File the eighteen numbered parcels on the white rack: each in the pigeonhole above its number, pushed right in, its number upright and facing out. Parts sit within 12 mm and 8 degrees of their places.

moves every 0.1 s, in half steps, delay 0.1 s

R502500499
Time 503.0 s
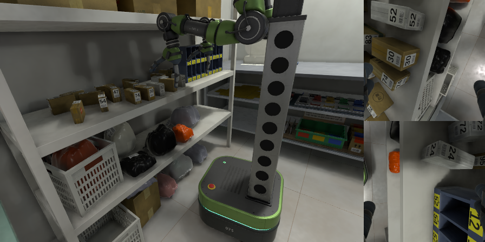C524 R526545554454588512424453546126t500425646i512574647m488574647e619499528 L479545475458588524576548457126t500575645i512426647m488426647e563499427

R505508497 L495496503503498501500
R512520497500500496500 L486492509509496505500
R527538496498502492500 L471484518517492508500
R548556495499502487500 L455474527527488511500
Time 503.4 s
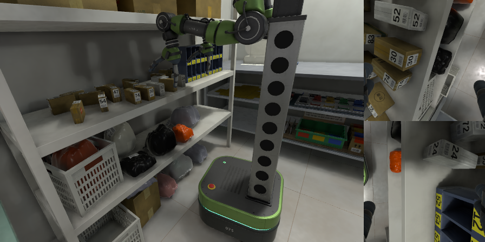C524 R527547554455588512424454546126t500425646i512574647m488574647e620499528 L477545476456586525576550460126t500575645i512426647m488426647e563499428

R572574493497502484500 L440462532539484513500
R592588490498502481500 L431450532547482511500
R607594483497502479500 L429434527556480507500
R615594477496502478500 L429420518564482501500
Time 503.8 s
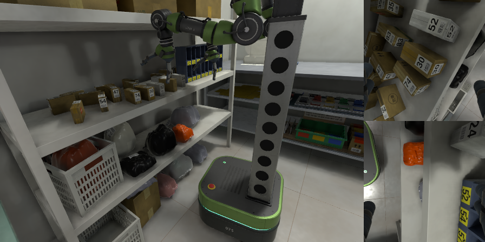C524 R539560553463592512420462547126t500425646i512574647m488574647e625497525 L467538481449576539576562479126t500575645i512426647m488426647e562500431

R620588473496502478500 L438410505570482498500
R623584469496502478500 L451408494570484498500
R624578464494500478500 L465414487564484501500
R627574461494500478500 L476426487555488501500
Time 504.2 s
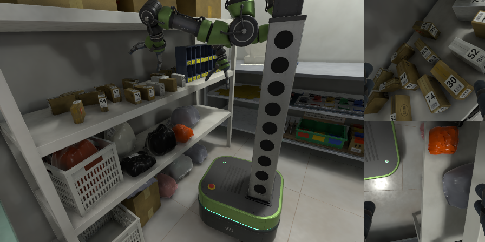C524 R559575549475596510417474549126t500425646i512574647m488574647e633493520 L457523483444557560577563512126t500575645i512426647m488426647e558501437

R629566455493500479500 L486442489544490499500
R632562452493500479500 L491458491531494501500
R629554446493498479500 L496474495520496500500
R627548445493498481500
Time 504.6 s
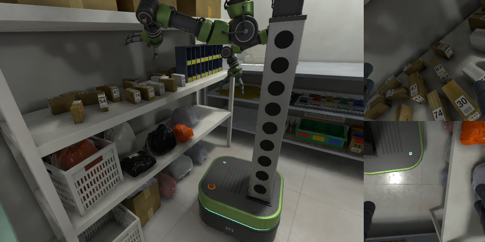C524 R581586541487599505414486550126t500425646i512574647m488574647e641488514 L454513481440541569576558531126t500575645i512426647m488426647e557501440

R615538449494498483500
R600530454493498485500
R575522463495500489500
R554514473496500491500
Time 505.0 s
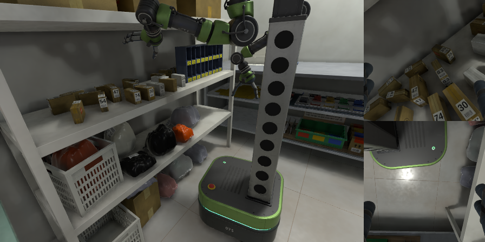C524 R600593532497600502413496549126t500425646i512574647m488574647e647484511 L454512481440539570575557533126t500575645i512426647m488426647e557501440

R533508485497500495500 L500500500
hold
hold
hold
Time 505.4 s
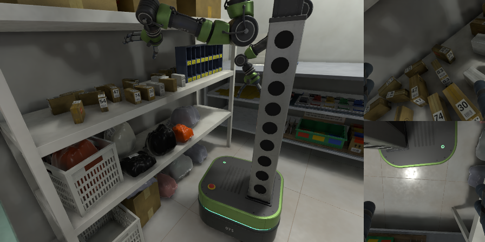C524 R606595530500600500413500549126t500425646i512574647m488574647e650482512 L454512481440539569575557533126t500575645i512426647m488426647e557501440

hold
R500500500 B496502501
B487508505
B473516510
B461523515
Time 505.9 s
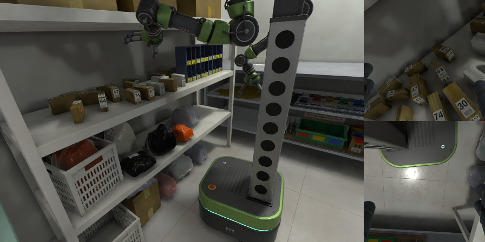C524 R606595529500600500413500549126t500425646i512574647m488574647e650482510 L454512480440540569576557533126t500575645i512426647m488426647e559501438

B452528518
B447531521
B446532521
B450530519
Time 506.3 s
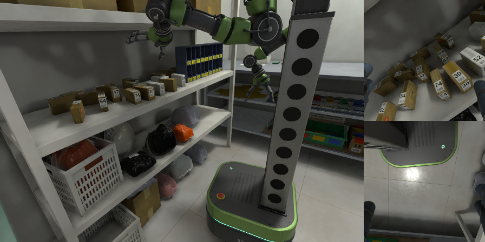C524 R615595511500600500410500544126t500425646i512574647m488574647e660482495 L466512454436539566574557537126t500575645i512426647m488426647e572501419

B458525516
B469518512
B482510507
hold
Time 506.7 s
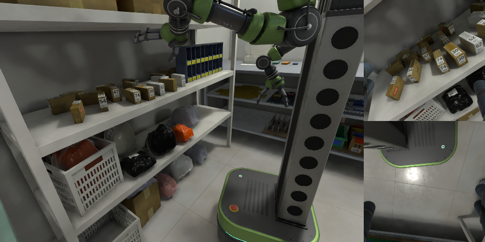C524 R624594494500600501408499540126t500425646i512574647m488574647e669482480 L478512431433539563572557541126t500575645i512426647m488426647e585501400

hold
hold
hold
hold
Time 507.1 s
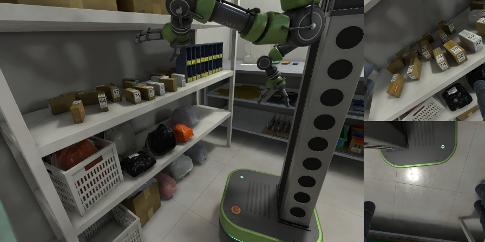C524 R625595493500600500408500540126t500425646i512574647m488574647e670482479 L478512429433540563572557541126t500575645i512426647m488426647e586501399

hold
hold
hold
hold
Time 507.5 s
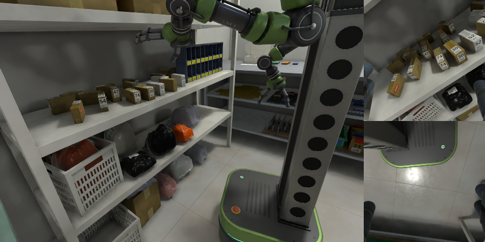C524 R625595493500600500408500540126t500425646i512574647m488574647e670482479 L479512428433539563572557541126t500575645i512426647m488426647e586501399

hold
hold
hold
hold
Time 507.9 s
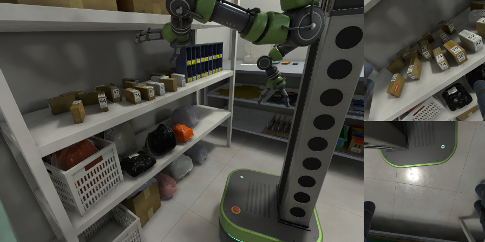C524 R625595493500600500408500540126t500425646i512574647m488574647e670482479 L479512429433540563572557541126t500575645i512426647m488426647e586501399

R500504500 L500504500
R500510500e500510500 L500510500e500510500
R500520500e500520500 L500520500e500522500
R500530500e503532501 L500530500e500534500
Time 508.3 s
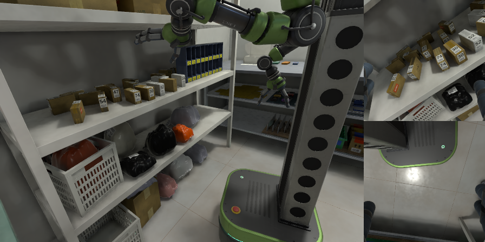C524 R625595493500600500408500540126t500425646i512574647m488574647e670482479 L479513429433539563572557541126t500575645i512426647m488426647e586501399

R500540500e502542499 L500540500e500544500
R500550500e500550500 L500550500e500550500
R500560500e498556501 L500558500e502554499
R500566500e494560502 L500566500e504554501
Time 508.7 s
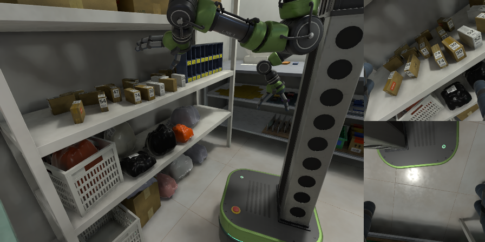C524 R625602493500600500408500540126t500425646i512574647m488574647e670489479 L479519429433539563572557541126t500575645i512426647m488426647e586508399

R500562500e496558501 L500564500e503554501
R500560500e496556501 L500562500e502554499
R500552500e500554500 L500552500e500554500
R500552500e500554500 L500550500e500554500
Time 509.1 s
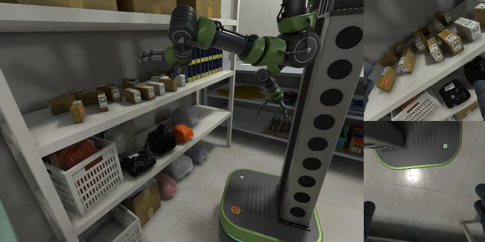C524 R625612493500600500408500540126t500425646i512574647m488574647e669498480 L479530429433539563572557541126t500575645i512426647m488426647e586517399

R500552500e500554500 L500550500e500554500
R500554500e500554500 L500554500e500554500
R500554500e500554500 L500554500e500554500
R500554500e500554500 L500554500e500554500
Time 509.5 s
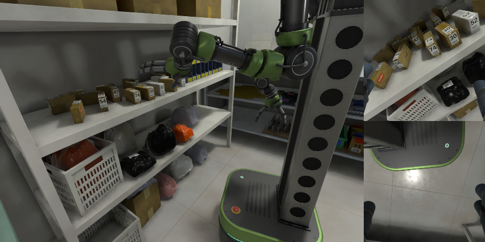C524 R625621493500600500408500540126t500425646i512574647m488574647e669508480 L479539429433539563572557541126t500575645i512426647m488426647e586526399

R500552500e500554500 L500552500e500554500
R500554500e500554500 L500554500e500554500
R500554500e500554500 L500554500e500554500
R500552500e500554500 L500552500e500554500
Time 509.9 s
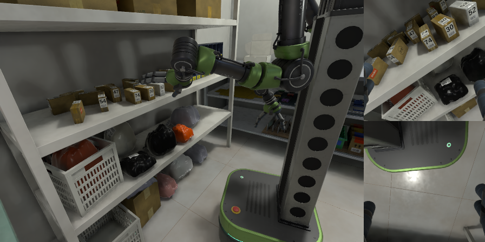C524 R625630493500600500408500540126t500425646i512574647m488574647e669517480 L479548429433539563572557541126t500575645i512426647m488426647e586535399

R500554500e500554500 L500554500e500554500
R500552500e502552499 L500552500e500554500
R500554500e500554500 L500554500e500554500
R500554500e500554500 L502554499e500554500
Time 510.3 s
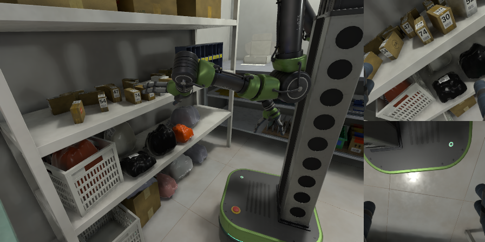C524 R625638493500600500408500540126t500425646i512574647m488574647e669526480 L479556429433539563572557541126t500575645i512426647m488426647e586544399

R500554500e500554500 L502554499e500554500
R500554500e500554500 L500554500e500554500
R500552500e500554500 L500552500e500554500
R500552500e502552499 L500550500e500554500
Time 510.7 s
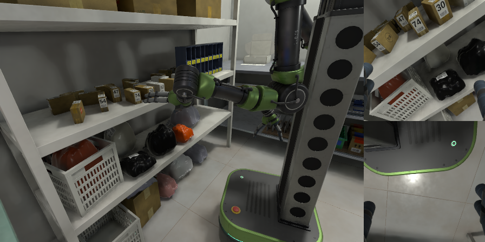C524 R625649493500600500408500540126t500425646i512574647m488574647e669535480 L479566428433539563572557541126t500575645i512426647m488426647e587554399

R500552500e502552499 L500552500e500554500
R500554500e500554500 L500554500e500554500
R500554500e500554500 L500554500e500554500
R500554500e500554500 L500554500e500554500
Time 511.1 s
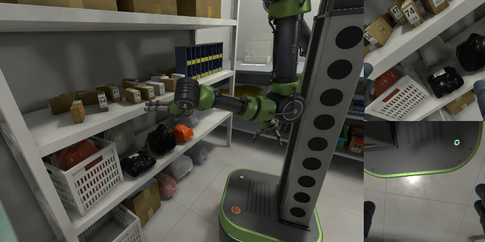C524 R625658493500600500408500540126t500425646i512574647m488574647e669544480 L479575428433539563572557541126t500575645i512426647m488426647e586563399

R500552500e502552499 L500552500e500554500
R500546500e504550499 L500546500e498554501
R500538500e508546497 L500538500e497554499
R500530500e506536498 L500528500e497542499
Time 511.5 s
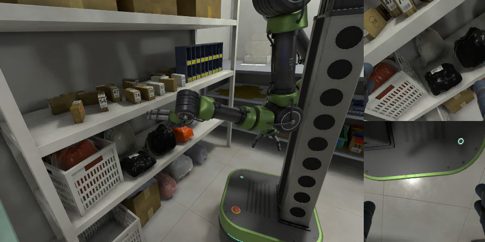C524 R625666493500600500408500540126t500425646i512574647m488574647e669553480 L479583428433539563572557541126t500575645i512426647m488426647e586572399

R500520500e504522499 L500520500e498526501
hold
hold
hold
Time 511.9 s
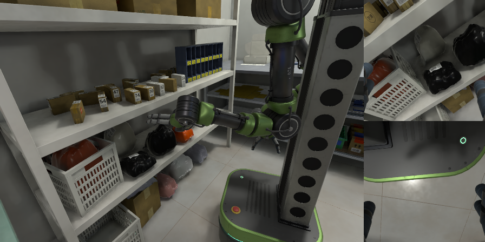C524 R625670493500600500408500540126t500425646i512574647m488574647e670558479 L479588428433539563572557541126t500575645i512426647m488426647e586577399

hold
E502495
R500500500 E510475
E520447
E528425
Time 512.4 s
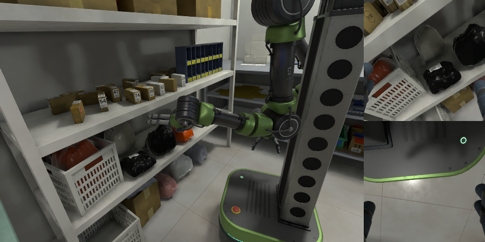C524 R625670493500600500408500540126t500425646i512574647m488574647e670558479 L479588428433539563572557541126t500575645i512426647m488426647e586577399

E529424
E521444
hold
hold
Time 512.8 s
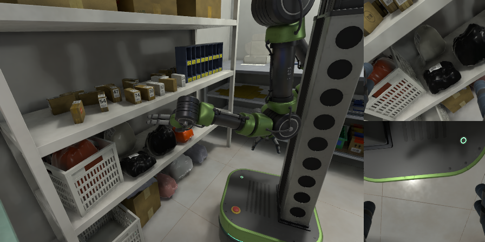C524 R625670493500600500408500540126t500425646i512574647m488574647e670558479 L479588428433539563572557541126t500575645i512426647m488426647e586577399

hold
hold
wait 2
L497486507504498499500
L493470514506494499500
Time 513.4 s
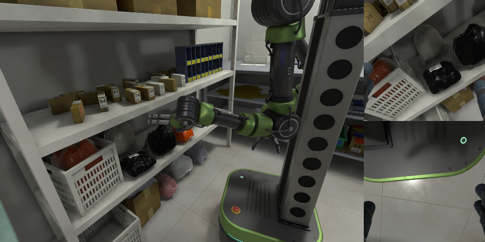C524 R625670493500600500408500540126t500425646i512574647m488574647e670558479 L479588428433539563572557541126t500575645i512426647m488426647e586577399

L483444516513490495500
L474420515519486492500
L466392513526482489500
L460372514530482486500
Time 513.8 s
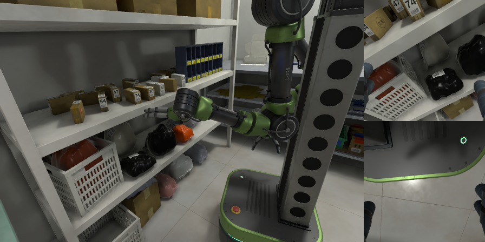C524 R625670493500600500408500540126t500425646i512574647m488574647e670558479 L476580431431537562571552548126t500575645i512426647m488426647e584578398

L456358513532482486500
L453352511531484484500
L455350509531484482500
L457350509531486480500
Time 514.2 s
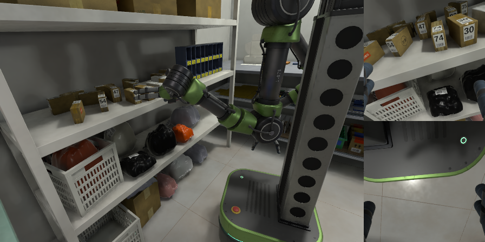C524 R625670493500600500408500540126t500425646i512574647m488574647e670558479 L469558433427533560569537563126t500575645i512426647m488426647e570579396

L457350509531486480500
L459350508531488480500
L460354506529488480500
L464362505527490480500
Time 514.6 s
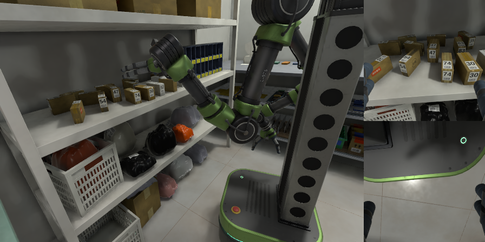C524 R625670493500600500408500540126t500425646i512574647m488574647e670558480 L461529434426531560566514574126t500575645i512426647m488426647e548576394

L468378504523492483500
L475398505522492485500
L482424504516494491500
L488448502511496494500
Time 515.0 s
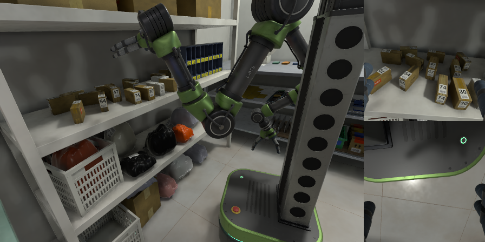C524 R625670493500600500408500540126t500425646i512574647m488574647e670558480 L455509435426531560562497578126t500575645i512426647m488426647e528568392

L494470501
hold
hold
hold
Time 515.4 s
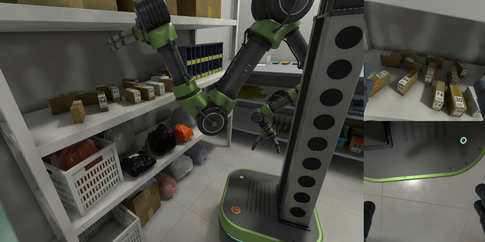C524 R625670493500600500408500540126t500425646i512574647m488574647e670558480 L454504435426531560561493579126t500575645i512426647m488426647e522565392

L498506500496502509500t500496500i500504500m500504500
L491512504491504518500t500488500i500512500m500512500
L481522508482510532500t500488500i500512500m500512500
L472530512473514546500t500489500i500511500m500511500
L466538515465518558500t500489500i500511500m500511500
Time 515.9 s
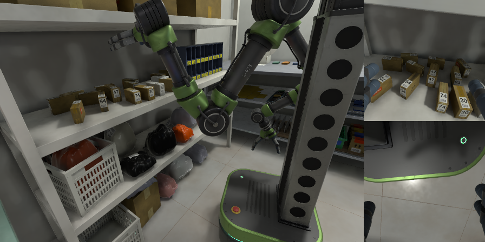C524 R625670493500600500408500540126t500425646i512574647m488574647e670558480 L453505436425528560563499578117t500568646i512434647m488434647e524566392

L460542516462520567500t500489500i500511500m500511500
L460544516461522569500t500489500i500511500m500511500
L458544516459522569500t500489500i500511500m500511500
L460544516457522570500t500489500i500511500m500511500
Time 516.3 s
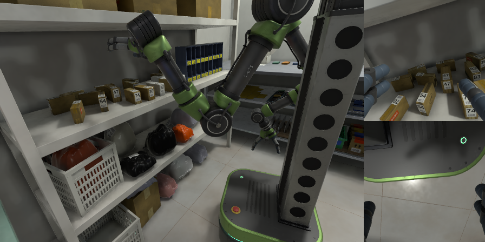C524 R625670493500600500408500540126t500425646i512574647m488574647e670558480 L447511438425515564564535568091t500555646i512447647m488447647e527568394

L460544514457524570500t500489500i500511500m500511500
L460542514454526568500t500489500i500512500m500512500
L460540512454526566500t500489500i500512500m500512500
L462538512451528563500t500496499i500503499m500503499
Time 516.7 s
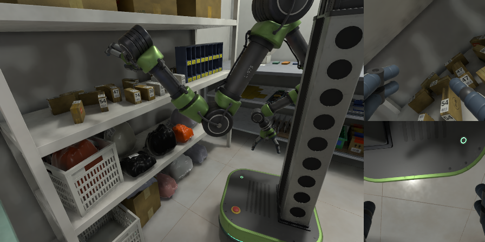C524 R625670493500600500408500540126t500425646i512574647m488574647e670558480 L439520441432500573547577543062t500540646i512461647m488461647e528568395

L462538512449528561500t500483496i500512498m500512498
L463536509447530560500t500497499i500502499m500502499
L463534509447530560500t500485497i500513498m500513498
L465532507446532558500t500504502i500499501m500499501
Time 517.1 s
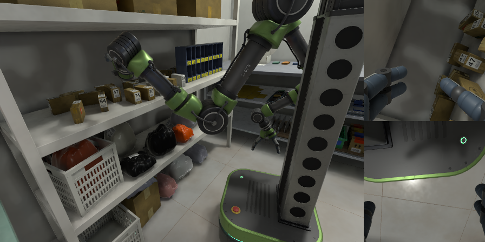C524 R625670493500600500408500540126t500425646i512574647m488574647e670558480 L432526443445501584519597512039t500527644i512471646m488471646e524566396

L465532509444532556500
L465532509443532554500
L465532509443532554500
L465530507443532554500
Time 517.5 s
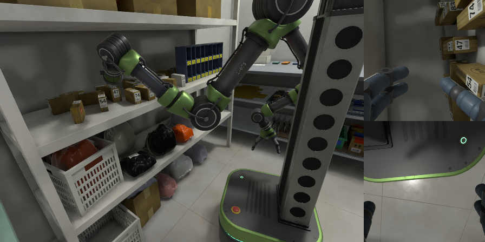C524 R625670493500600500408500540126t500425646i512574647m488574647e670558480 L426533445460513591486597480042t500530646i512471646m488471646e518562397

L465530509443532554500
L465530509443532554500
L467530509443532554500
L467530511443532554500
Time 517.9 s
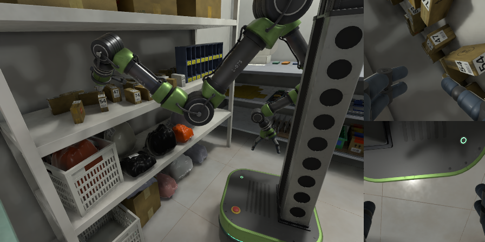C524 R625670493500600500408500540126t500425646i512574647m488574647e670558480 L419539446470532590452576457043t500531646i512470647m488470647e513559400

L467532511441532553500
L470534512441532553500
L470534512443532550500
L476532513448530547500
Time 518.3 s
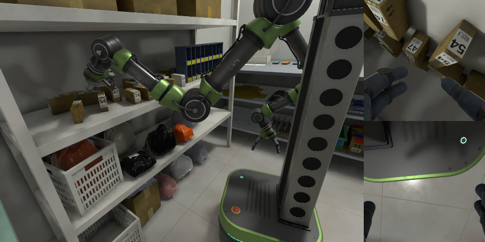C524 R625670493500600500408500540126t500425646i512574647m488574647e670558480 L414545448474552581424541450043t500531646i512470647m488470647e512557403

L480530512455526540500
L487524509465520529500
L491516506476514521500
L496508503
